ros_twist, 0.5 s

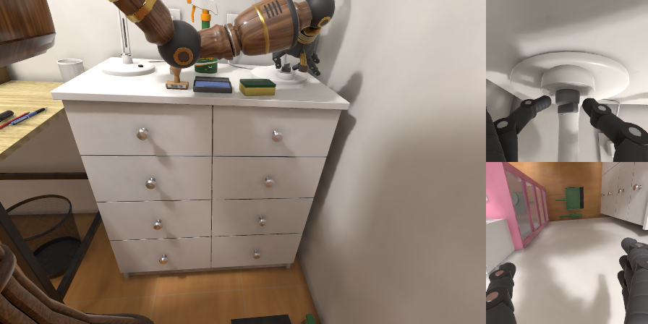R 666 30 1266, 0 0 -100, 0 100 0, 126, tips 0 -75 145, 23 74 147, 0 74 147, -23 74 147. L 600 606 917, 0 72 -70, -100 3 4, 39, tips 0 29 145, 23 -102 130, 0 -28 147, -23 -102 130. Camera 340 -224 1075, 14 83 -54, 99 -12 8

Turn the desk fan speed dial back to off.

right_twist: {linear: {x: 0.000, y: 0.000, z: 0.000}, angular: {x: 0.00, y: 0.00, z: 0.00}}
right_gripper: {position: 0.126}
right_thumb: {thumb_x: 0.000, thumb_y: 0.000, thumb_z: 0.000}
right_index: {index_x: 0.000, index_y: 0.000, index_z: 0.000}
right_middle: {middle_x: 0.000, middle_y: 0.000, middle_z: 0.000}
right_ring: {ring_x: 0.000, ring_y: 0.000, ring_z: 0.000}
left_twist: {linear: {x: -0.001, y: -0.001, z: -0.002}, angular: {x: 0.00, y: 0.07, z: -0.44}}
left_gripper: {position: 0.039}
left_thumb: {thumb_x: 0.000, thumb_y: 0.000, thumb_z: 0.000}
left_index: {index_x: 0.000, index_y: -0.003, index_z: -0.003}
left_middle: {middle_x: 0.000, middle_y: 0.000, middle_z: 0.000}
left_ring: {ring_x: 0.000, ring_y: -0.003, ring_z: -0.003}
